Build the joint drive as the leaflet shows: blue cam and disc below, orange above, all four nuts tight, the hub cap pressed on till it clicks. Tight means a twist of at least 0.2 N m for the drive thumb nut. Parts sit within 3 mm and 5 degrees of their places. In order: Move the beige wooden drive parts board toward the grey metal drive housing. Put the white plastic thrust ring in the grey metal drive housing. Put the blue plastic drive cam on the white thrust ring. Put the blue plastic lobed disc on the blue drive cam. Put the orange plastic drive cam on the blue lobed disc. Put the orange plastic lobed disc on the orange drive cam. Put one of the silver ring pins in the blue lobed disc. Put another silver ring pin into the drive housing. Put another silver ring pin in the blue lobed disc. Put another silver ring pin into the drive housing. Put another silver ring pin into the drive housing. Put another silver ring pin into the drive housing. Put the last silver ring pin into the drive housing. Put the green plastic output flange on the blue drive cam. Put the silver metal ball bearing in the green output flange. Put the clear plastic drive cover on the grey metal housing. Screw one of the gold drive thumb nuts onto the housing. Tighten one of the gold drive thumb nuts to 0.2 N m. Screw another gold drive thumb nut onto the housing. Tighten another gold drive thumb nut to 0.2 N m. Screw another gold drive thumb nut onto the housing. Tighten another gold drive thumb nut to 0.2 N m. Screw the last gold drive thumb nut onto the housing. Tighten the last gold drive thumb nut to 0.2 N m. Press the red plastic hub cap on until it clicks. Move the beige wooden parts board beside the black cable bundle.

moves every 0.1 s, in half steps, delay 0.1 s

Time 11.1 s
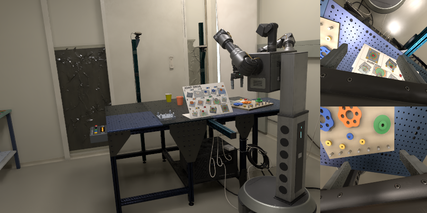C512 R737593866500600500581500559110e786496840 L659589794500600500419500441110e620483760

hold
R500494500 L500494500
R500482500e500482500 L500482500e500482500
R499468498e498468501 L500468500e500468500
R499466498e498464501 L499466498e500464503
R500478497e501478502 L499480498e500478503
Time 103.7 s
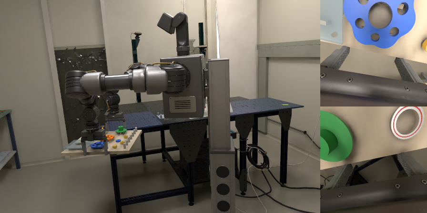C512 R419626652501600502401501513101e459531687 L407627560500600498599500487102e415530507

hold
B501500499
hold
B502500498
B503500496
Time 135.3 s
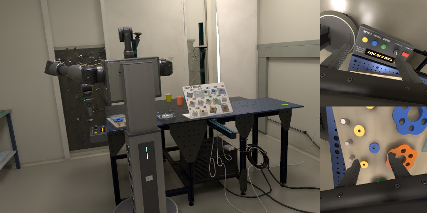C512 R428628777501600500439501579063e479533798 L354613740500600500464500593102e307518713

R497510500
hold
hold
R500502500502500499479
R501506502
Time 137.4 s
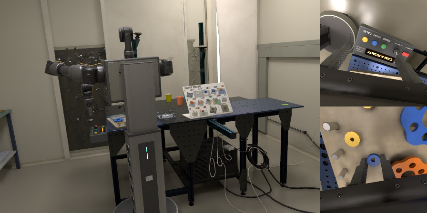C512 R427643777500600501438499578029e476544796 L354613740500600500464500593102e307518712

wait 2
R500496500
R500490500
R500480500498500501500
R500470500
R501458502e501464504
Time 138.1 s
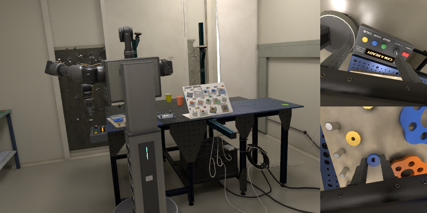C512 R427641777500600500438500579028e477543796 L354613740500600500464500593102e307518712

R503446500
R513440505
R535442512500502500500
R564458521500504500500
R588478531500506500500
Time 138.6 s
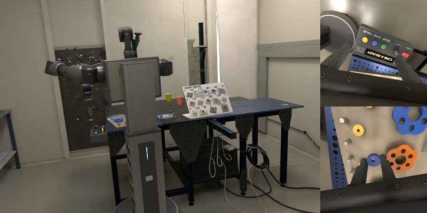C512 R430627778499600500439499579028e481532798 L354614740500600500464500593102e307518712

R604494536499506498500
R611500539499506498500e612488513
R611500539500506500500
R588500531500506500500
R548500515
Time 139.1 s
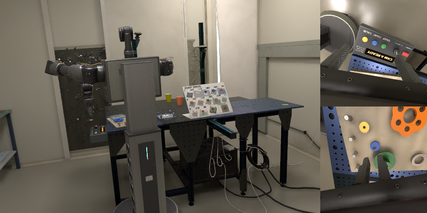C512 R457624787499600500443499582018e509529802 L354613740500600500464500593102e307518713

hold
hold
R490500497499484498524
R483500497500464497500
R471504494502440499500
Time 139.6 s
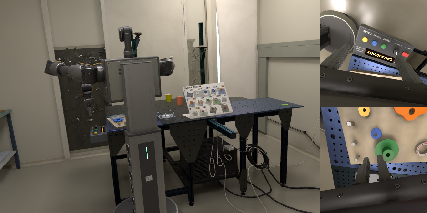C512 R462625788500600500441500581018e515529802 L354614740500600500464500593102e307518713

R459508490500420500500
R459514490500418500500
R463518492500430500500e456502500
R477522495500452500500
R488522496500474500500
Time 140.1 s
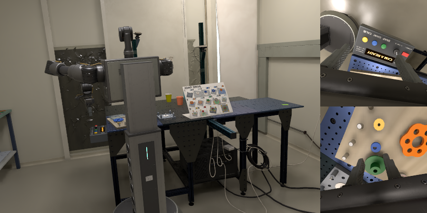C512 R453627787501600500405500530042e504530802 L354613740500600500464500593102e307518713

R496516498500490500500
hold
hold
hold
R503514500500500503500
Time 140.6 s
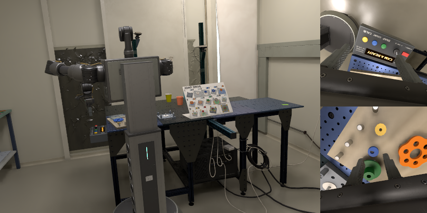C512 R451631786501600500402501518042e501531802 L354613740500600500464500593102e307518713

R503532500499500506500
R503550500497500507500
R500554500
R500542500500502503500
R499526498500500503500
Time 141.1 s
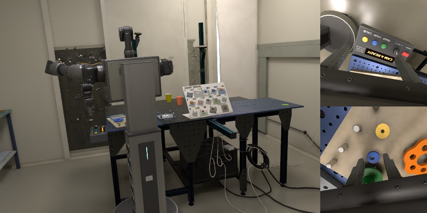C512 R451641786497600499402497518042e503539801 L354613740500600500464500593102e307518713

R500512500
R500504500501500502500
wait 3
R502500499500500500476
hold
hold
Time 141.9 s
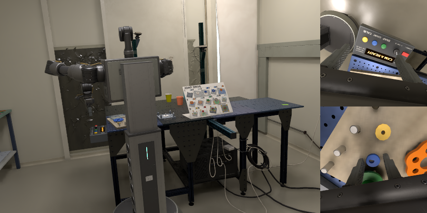C512 R451643786496600499402496518042e504542801 L354613740500600500464500593102e307518713

hold
hold
hold
R500496500
R500490500500500497500
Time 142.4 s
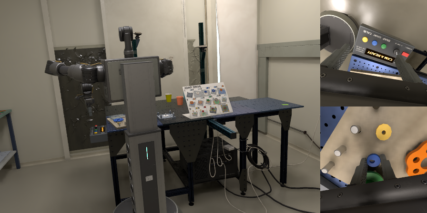C512 R451643786496600499402496518029e504542801 L354613740500600500464500593102e307518713

R501478502501500494500
R500466500501500494500
R500454500501502494500
R502442499
R516438506499518498500e518448504
